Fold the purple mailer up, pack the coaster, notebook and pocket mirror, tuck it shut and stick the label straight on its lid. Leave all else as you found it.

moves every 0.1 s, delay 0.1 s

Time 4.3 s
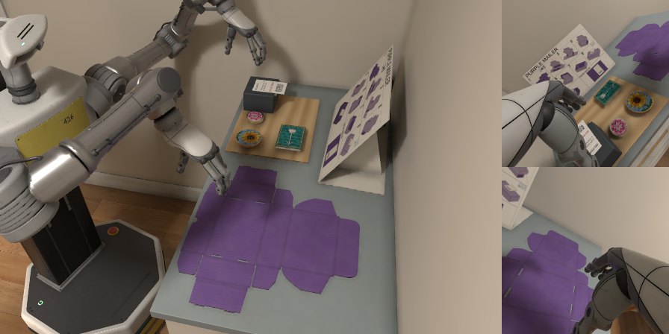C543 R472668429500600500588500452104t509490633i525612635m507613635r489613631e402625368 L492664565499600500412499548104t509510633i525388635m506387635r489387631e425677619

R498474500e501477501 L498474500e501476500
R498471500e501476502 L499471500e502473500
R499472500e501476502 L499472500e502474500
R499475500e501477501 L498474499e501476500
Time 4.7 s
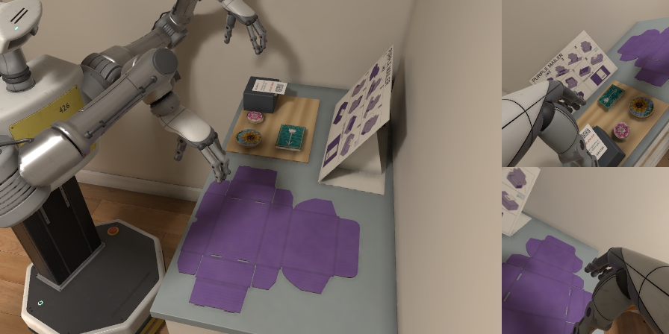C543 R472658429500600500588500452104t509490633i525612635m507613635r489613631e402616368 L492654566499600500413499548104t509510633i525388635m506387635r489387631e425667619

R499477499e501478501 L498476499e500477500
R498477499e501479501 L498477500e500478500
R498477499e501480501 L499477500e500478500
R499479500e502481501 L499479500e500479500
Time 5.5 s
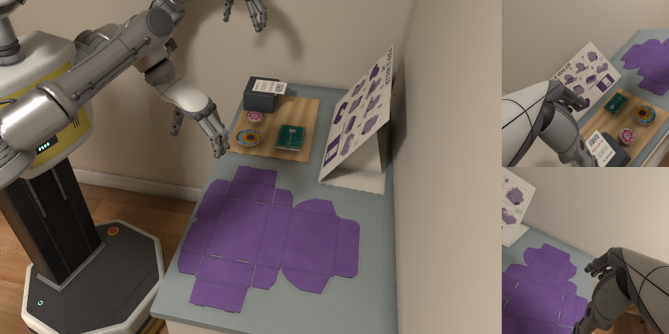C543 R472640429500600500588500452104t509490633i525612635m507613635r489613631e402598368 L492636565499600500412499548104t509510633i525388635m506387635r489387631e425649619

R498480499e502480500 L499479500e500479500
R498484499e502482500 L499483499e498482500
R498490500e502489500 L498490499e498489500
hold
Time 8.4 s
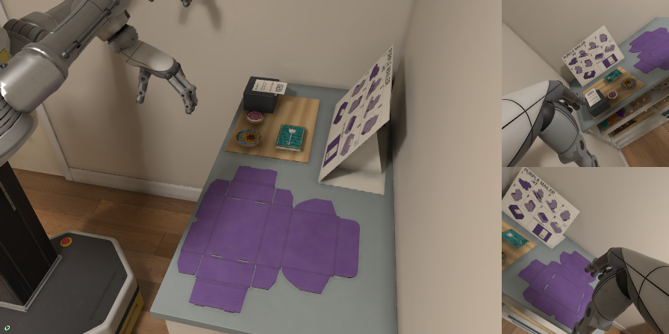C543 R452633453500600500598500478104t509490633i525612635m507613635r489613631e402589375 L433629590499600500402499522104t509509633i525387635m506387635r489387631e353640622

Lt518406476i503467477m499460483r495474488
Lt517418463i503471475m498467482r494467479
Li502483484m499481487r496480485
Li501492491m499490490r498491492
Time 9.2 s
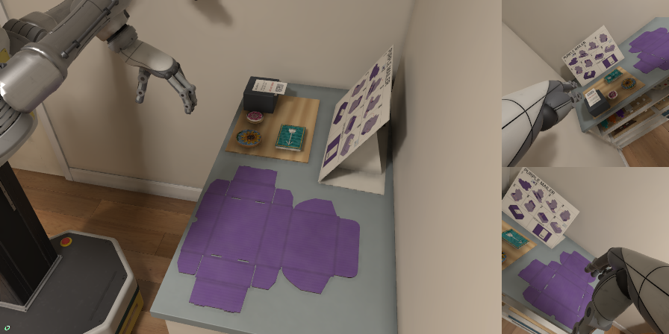C543 R451632453500600500598500478104t509490633i525612635m507613635r489613631e402588375 L433628590499600500402499522032t530397602i529351611m505346620r482353614e353640622

Lt498513499m501574435r506585440
Lt499508497i501509504m500524451r504537438
Lt499508497i501507503m500502484r501503467
Lt499508496i501504502m500499494
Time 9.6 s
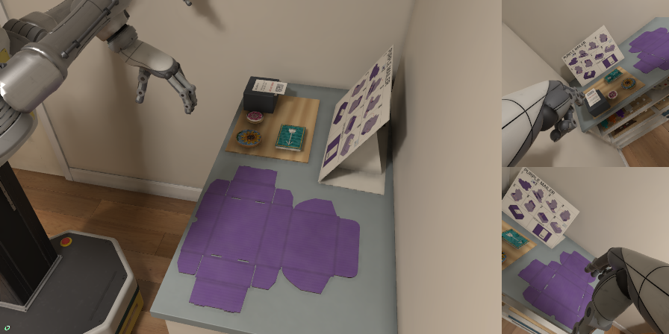C543 R451632453500600500598500478104t509490633i525612635m507613635r489613631e402588375 L433629590499600500402499522000t528406607i531373628m506457575r489461572e353640622

Li500504501
L499500500t499506496i500499499
L502504503498499500500i500500499
L508510508496498499500t500503500i500497498e504515498
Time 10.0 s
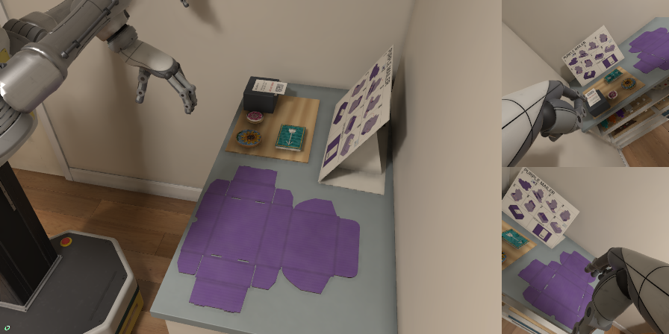C543 R451632453500600500598500478104t509490633i525612635m507613635r489613631e402588375 L433629590499600500402499522000t527414604i531384633m506456570r490459564e353640622

L516519514494497499500e509525496
L524529517492496499500e514534493
L532541516491495500500t500501499e520542489
L540552510490496501500e527549483
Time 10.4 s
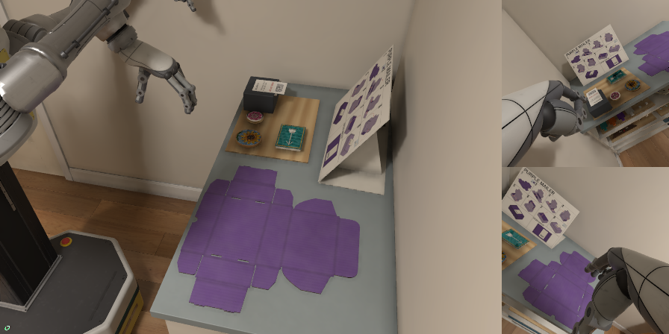C543 R451632453500600500598500478104t509490633i525612635m507613635r489613631e402588375 L439636595500600491402502518000t527416603i530385634m506456570r490459564e356649620

L549562500490497501500e535554476
L557570485490499502500e542555468
L563576467492502503500e550554459
L568576445495505504500e557549449
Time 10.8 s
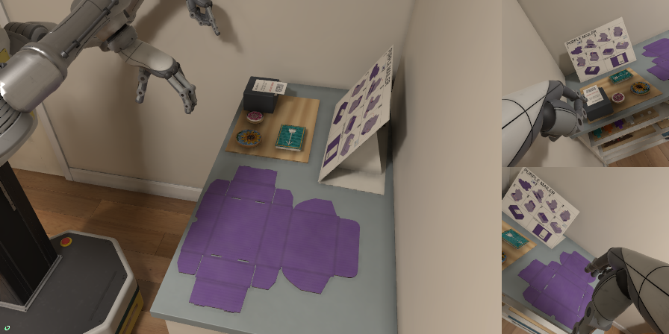C543 R451632453500600500598500478104t509490633i525612635m507613635r489613631e402589375 L459661595497597476401501514000t527416602i530385634m506456570r490459564e369670612

L569572423498509503500e562542441
L567562404502512502500e563533434
L561550390505514501500e562523429
L552536382508516499500e559513426
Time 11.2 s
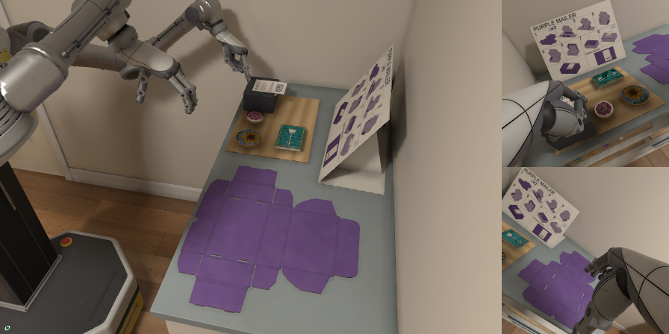C543 R452633453500600500598500478104t509490633i525612635m507613635r489613631e402588375 L486690567487595473404495526000t527416602i530385634m506456570r490459564e394686589

L542523380510517496500e552504427
L532511386512517494500e544497431
L523503397512516493500e537492437
L515497412511514493500e528490446
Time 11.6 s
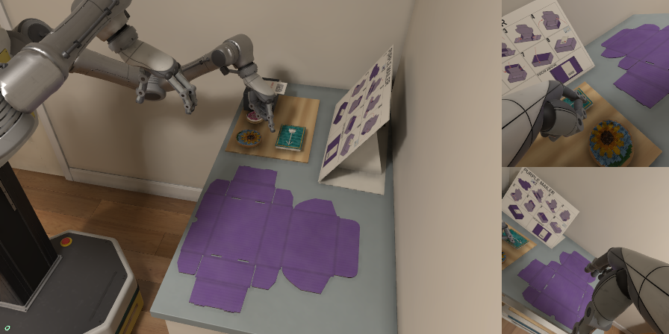C543 R452632453500600500598500478104t509490633i525612635m507613635r489613631e402588375 L505702521484598488412491547000t527416602i530385634m506456570r490459564e415688561

L509494430509511493500e521490456
L504494451507508494500i501496498
R498499500 L501496471504505496500
L500497488
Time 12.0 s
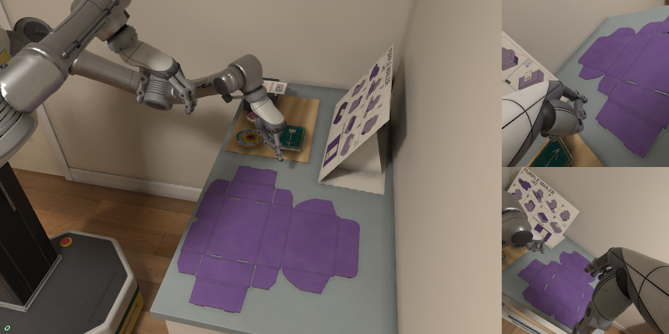C543 R451632453500600500598500478104t509490633i525612635m507613635r489613631e402588375 L510701493491599504420490559000t527416602i530385634m506456570r490459564e425684543

L499498497i501497498
hold
hold
hold
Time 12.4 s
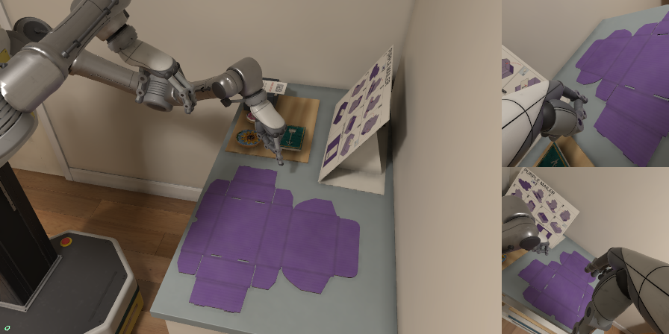C543 R451632453500600500598500478104t509490633i525612635m507613635r489613631e402588375 L511701490493600506421491561000t527416602i531386634m506456570r490459564e425684541

hold
L498498500
L498497500
hold
hold
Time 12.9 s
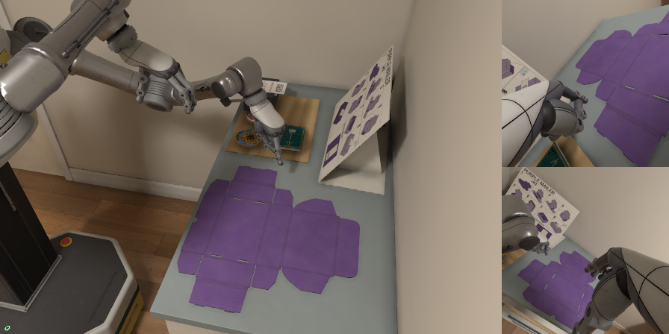C543 R451632453500600500598500478104t509490633i525612635m507613635r489613631e402588375 L510700490493600505421491561000t527416602i531386634m506456570r490459564e425684541

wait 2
Rt502511503i501508497m500504500r500501500
Rt507543505i502522489m500518497r499509497
Rt513578494i503534478m499533490r497524490
Rt518592472i503532475m498542480r495529486
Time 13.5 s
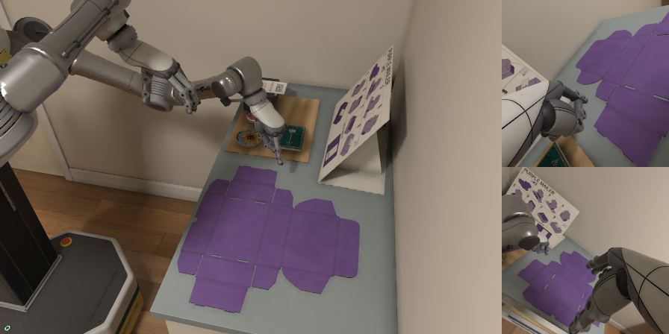C543 R451632453500600500598500478093t513517638i526627629m507625634r488619630e402588375 L510700490493600505421491561000t527416602i531386634m506456570r490459564e425684541

Rt515570466i502520483m498528483r494526484
Rm499514488r495519485
Ri500504495m500507493r498507493
Rt501504495i501501499m500495504r500499500
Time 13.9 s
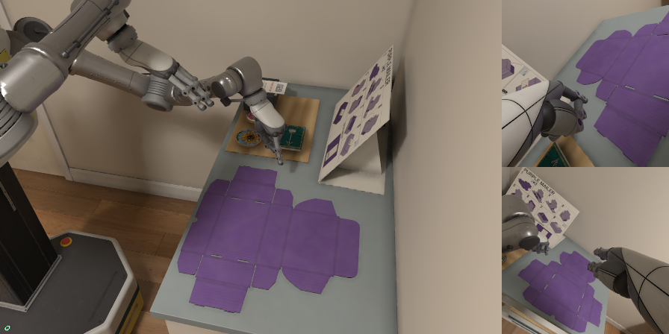C543 R451632453500600500598500478040t529600606i529652609m505661614r481653610e402588375 L510700490493600505421491561000t527416602i531386634m506456570r490459564e425684541

Rt500500497i502489510m500444524r502468519
Rt498490500i503477517m501393502r505414512
Rt498486500i502471519m501398454r507395468
Rt498487500m500442438r506428439
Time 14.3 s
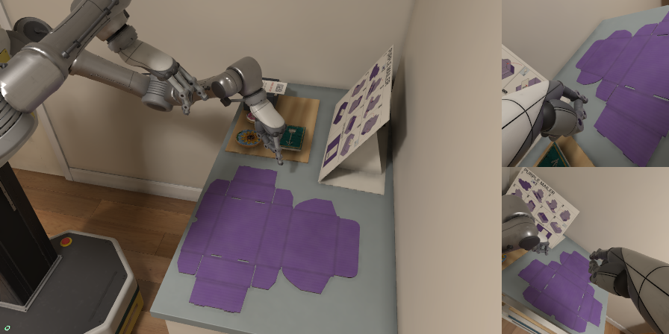C543 R451632453500600500598500478000t529598602i531634623m506574628r485586629e402588375 L510700490493600505421491561000t527416602i531386634m506456570r490459564e425684541

Rt499494497i500489505m500486461r503476448
Rt499494501m500499488
Rt499496501r500500493
Rt499497502r500502495
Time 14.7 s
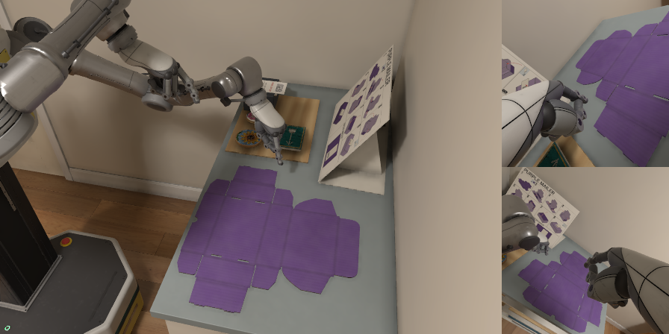C543 R451632453500600500598500478000t528587601i531619631m505542575r490539568e402588375 L510700490493600505421491561000t527416602i531386634m506456570r490459564e425684541

R498500501501500500500m501500497
R497502505504500501500
R496506510509500502500e503509497
R495509516514500504500e503512495
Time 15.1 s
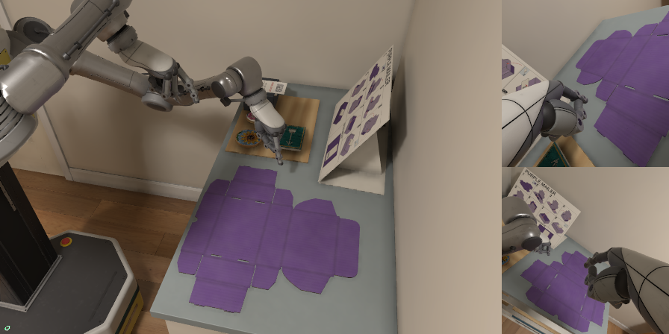C543 R451633455499600503598502478000t527586602i531619631m506543574r490541564e402589375 L510700490493600505421491561000t527416602i531386634m506456570r490459564e425684541

R494510522518500506500m500500497e504516493
R491510528523500508500e505521492
R489508534529502510500e505526490
R487504537534504512500e505530489
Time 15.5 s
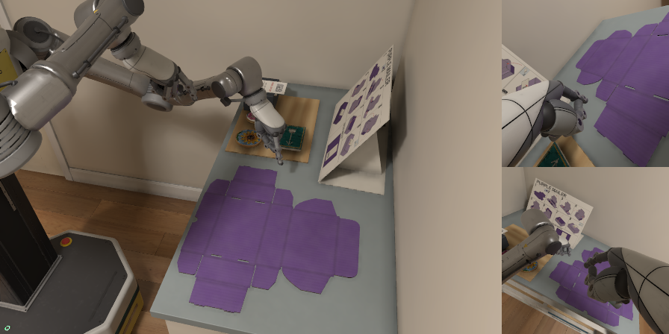C543 R448637466490595530597516480000t527586602i531619631m505543573r490541564e404594373 L510700490493600505421491561000t527416602i531386634m506456570r490459564e425684541

R486498539538506515500m500500497e505534488
R487489539542508519500e504538486
R489480536546510523500e502541484
R494470529550513527500m500500498e500546483
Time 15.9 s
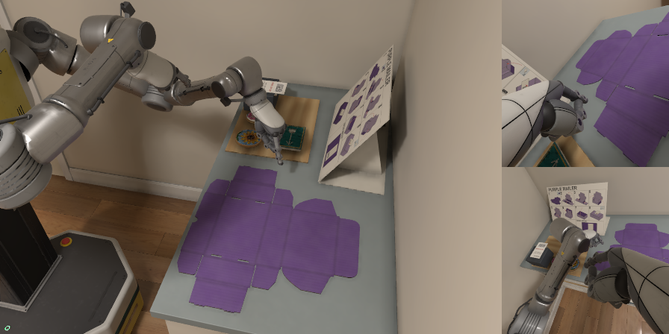C543 R443634484477563574588547488000t527586602i531619631m505543571r490541564e405606369 L510700490493600505421491561000t527416602i531386634m506456570r490459564e425684541

R502460520552515531500e498549482
R513453506554518535500e496551483
R526450490556520539500m501500498e494552484
R538453471558521542500e491556485
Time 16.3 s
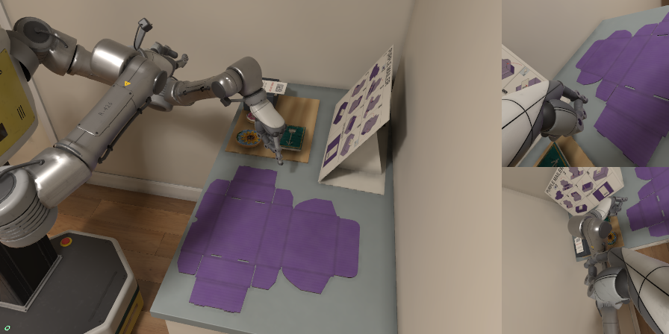C543 R446615492486488598559579518000t527586602i531618631m505544571r490541564e405622363 L510700490493600505421491561000t527416602i531386634m506456570r490459564e425684541

R551463452559522544500e488559486
R560476432560524546500
R565497416561525547500
R566518402561526546500
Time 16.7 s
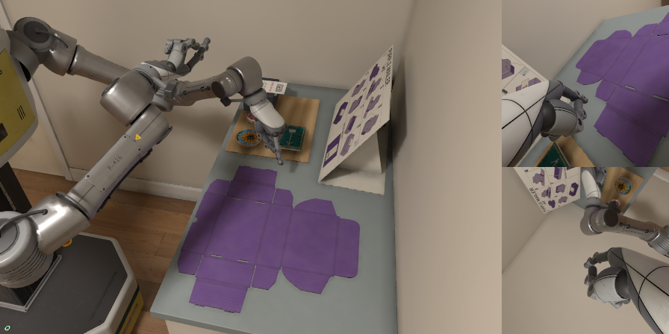C543 R470599469542429557523569569000t527586602i531618631m506544570r490541564e400640356 L510700490493600505421491561000t527416602i531386634m506456570r490459564e425684541

R562543392561527544500
R552565387560529542500
R542575386558532540500
R535571392554534537500
